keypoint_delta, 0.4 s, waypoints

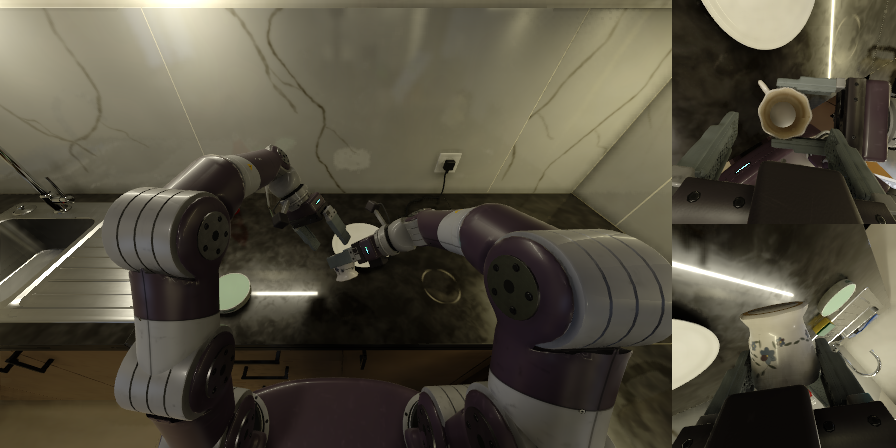R 14 460 364, -74 65 17, -55 -44 -71, 66. L -17 414 379, 54 81 -24, 74 -59 -32, 94. Base. Head 0 43. Camera 1437, 0 68 73, 100 0 0

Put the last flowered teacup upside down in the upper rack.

R501500500494496493505504508 L537549491 B500500500
